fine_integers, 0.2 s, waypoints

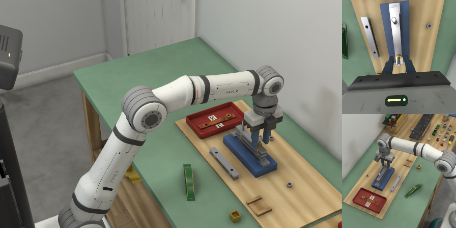R 635 -28 105, 0 0 -100, 100 1 0, 30. Base. Camera -149 -980 1154, 36 70 -62, 89 -46 -1
63540,-2823,10498,22102,22324,4,2975,0,0,0

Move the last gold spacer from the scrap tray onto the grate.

63872,-589,14645,22010,22384,-12,2975,-35,4,-3
